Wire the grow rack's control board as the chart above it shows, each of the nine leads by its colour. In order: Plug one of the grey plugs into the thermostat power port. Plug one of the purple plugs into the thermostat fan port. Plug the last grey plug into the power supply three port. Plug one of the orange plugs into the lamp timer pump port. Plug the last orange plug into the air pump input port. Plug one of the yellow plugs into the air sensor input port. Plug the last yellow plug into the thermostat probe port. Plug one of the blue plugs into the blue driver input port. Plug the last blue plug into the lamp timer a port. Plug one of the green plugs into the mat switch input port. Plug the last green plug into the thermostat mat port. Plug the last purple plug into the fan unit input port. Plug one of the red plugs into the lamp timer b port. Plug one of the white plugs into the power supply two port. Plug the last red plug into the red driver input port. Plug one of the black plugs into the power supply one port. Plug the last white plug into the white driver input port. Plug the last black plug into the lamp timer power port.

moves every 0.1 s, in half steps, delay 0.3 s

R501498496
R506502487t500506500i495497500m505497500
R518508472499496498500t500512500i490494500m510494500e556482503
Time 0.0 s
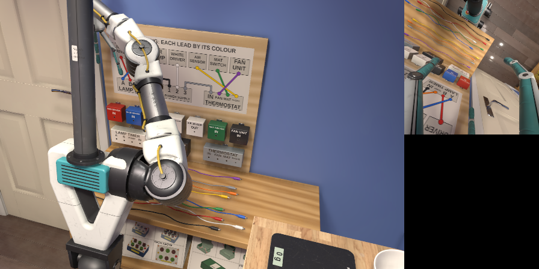C530 R408608550500600500404500527175t500404700i583548700m417548700e462576486

R536518451500494494500t500512500i490494500m510494500e595462492
R555528428499490492500t500511500i491495500m509495500e619452483
R566534411497490491500t500511500i490495500m510495500e627460481
R570538405497488491500t500511500i490495500m510495500e623474482
R569536408497488491500t500511500i491495500m509495500e610484482
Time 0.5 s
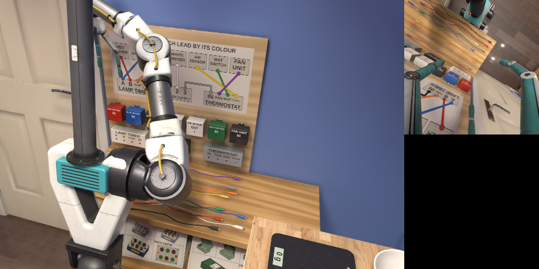C530 R412610545502600500403502525154t500416700i573542700m427542700e470573486

R564536410497488491500t500511500i491494500m509494500e595488481
R556532419495490491500t500511500i491494500m509494500e578492481
R547528430495492491500t500511500i490494500m510494500
R538522446495494493500t500511500i490494500m510494500
R528516458498494494500t500511500i490494500m510494500
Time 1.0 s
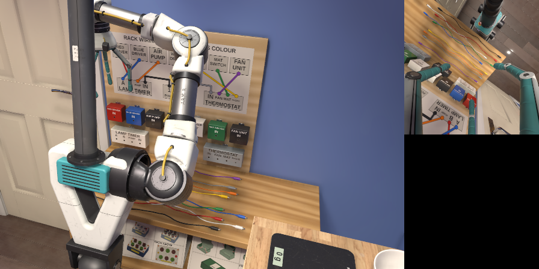C530 R428619525509600500402509516120t500435700i558533700m442533700e497566481

R515508471t500511500i490494500m510494500
Rt500512500i490494500m510494500
R498500494t500512500i490494500m510494500
Rt500512500i489494500m511494500
Rt500512500i489494500m511494500
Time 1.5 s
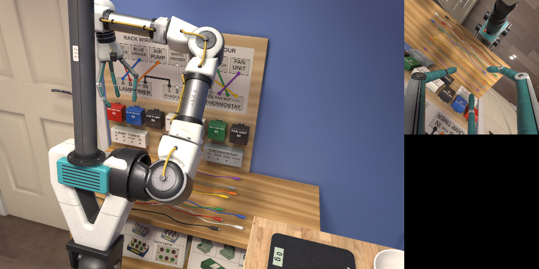C530 R436623515513599499402513512087t500451700i544525700m456525700e508565478

Rt500506500i489494500m511494500
Rt500506500i495497500m505497500
Rt500502499
R495496498t500513497i487493496m513493496
Rt500501499i498499499m502499499
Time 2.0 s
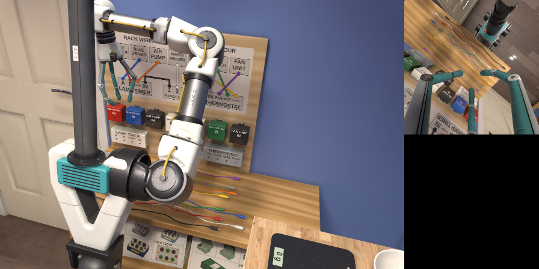C530 R436623515513599499402513512047t500469700i526515700m474515700e508565478

Rt500509498i488493497m512493497
Rt500495502i506503502m494503502
hold
hold
B499501501
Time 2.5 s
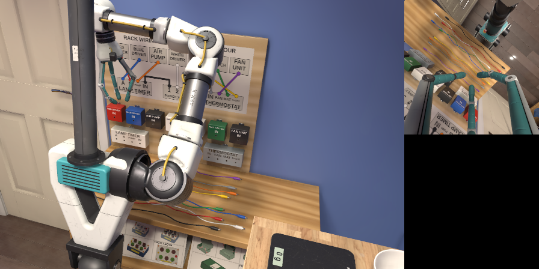C530 R436623515513599499402513512027t500479698i517510698m483510698e508565477

B495508504
B488521510
R489498498 B480535517
B474545522
B471549524
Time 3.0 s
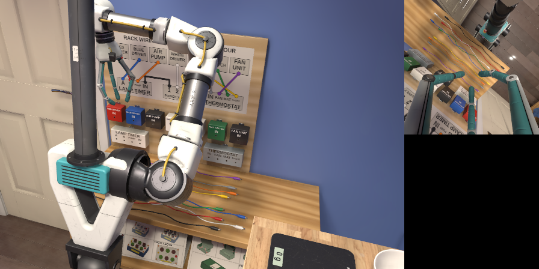C530 R435623514513599499401513511040t500473700i523513699m477513699e506565477

B472547523
B475540521
B481529516
B489516509
hold
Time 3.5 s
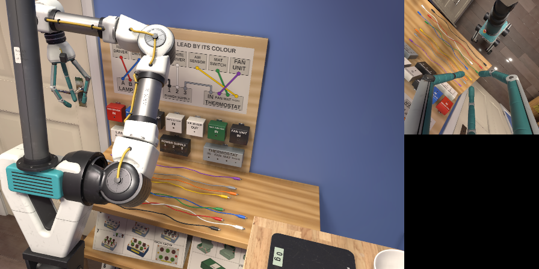C530 R396623506514599500401514503041t500473700i523513699m477513699e473565476

hold
hold
hold
hold
R489500498500500498500
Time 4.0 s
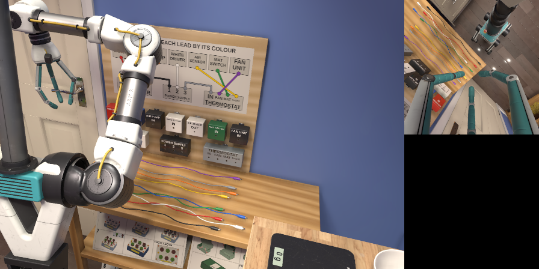C530 R390623503513599500401513501041t500473700i523513699m477513699e466565474

hold
hold
hold
hold
R497496497
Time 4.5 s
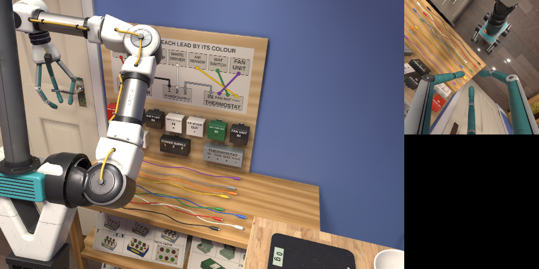C530 R389623503514599500401514501041t500473700i523513699m477513699e464565474

R497490497e501508512
R497478497e503510520
R497468497e501506522
R497460495502500500500e500496516
R497452495e496486511
R497442497e494478508
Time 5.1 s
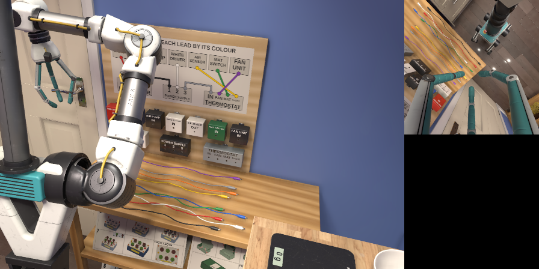C530 R389621503514599500401514501041t500473700i523513699m477513699e464566475

R495434497e491472504
R498436499e492470502
R498442499e494470501
R498448499e496468501
R496446499e494464499
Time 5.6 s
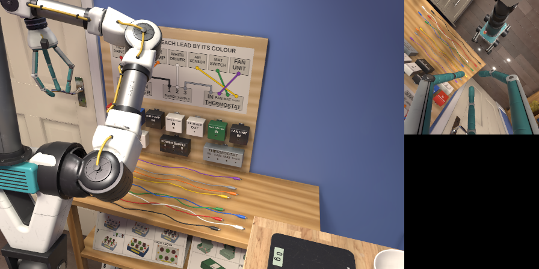C530 R389610503514599501401514501041t500473700i523513699m477513699e463562477

R496448499e496464499
R498448499e496464501
R498448500e496464501
R498448499e496462501
R498446499e496462501
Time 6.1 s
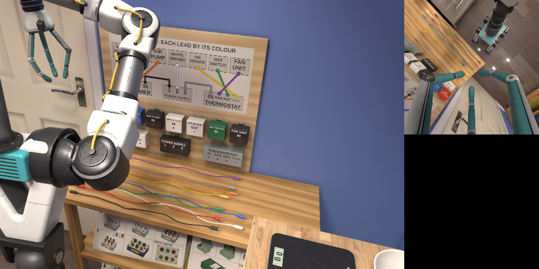C530 R389598503514599501401514501041t500473700i523513699m477513699e462554477

R498448499e496462501
R498450499e498462500
R496452499e498458499
R496450499e500454498
R498448499e499452496
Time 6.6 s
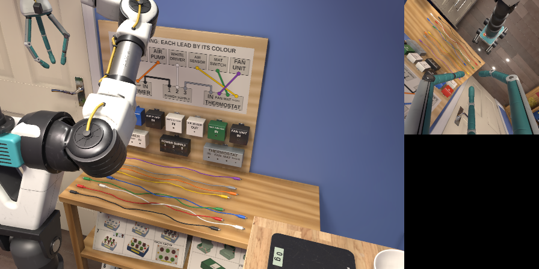C530 R389586503514599501401514501041t500473700i523513699m477513699e461545477

R498450499e500454498
R498450499498500500500e500454498
R498452499e500454498
R498450499e500454498
R498452499e500454500
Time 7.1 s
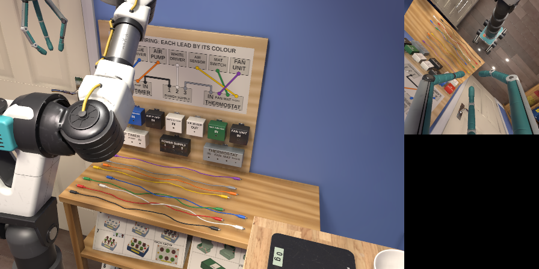C530 R389576503514599501401514501041t500473700i523513699m477513699e461535476

R498448499e500452500
R496450499e500452500
R496450499e500452500
R496450499e500452500
R498448499e500452500
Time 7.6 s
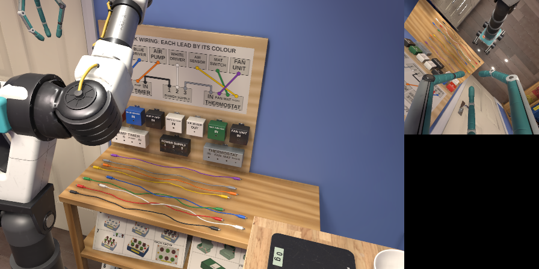C530 R389565503514599500401514501041t500473700i523513699m477513699e460524476

R498452499e502454501
R497460497e505458503
R497470497e505466505
R497480497e503478503
hold
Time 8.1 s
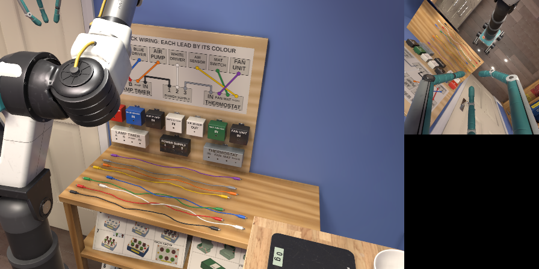C530 R389554503514599500401514501041t500473700i523513699m477513699e460513475

hold
hold
R507514496501498498500e515496494
R521538495e532490488
R541570492501496496500e556480477
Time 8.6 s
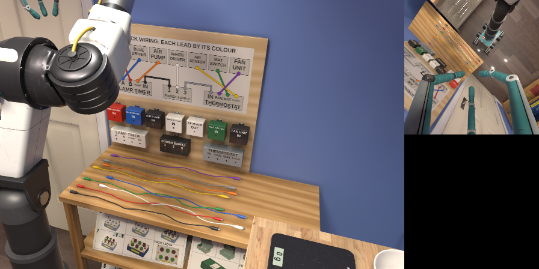C530 R389551503514599500401514501041t500473700i523513699m477513699e461509476

R557596489501494496500e569478469
R569616486501492494500e575498478
R575626487501492494500e577528494
R577630486500492492500e577550505
R577632488500492492500e574560507
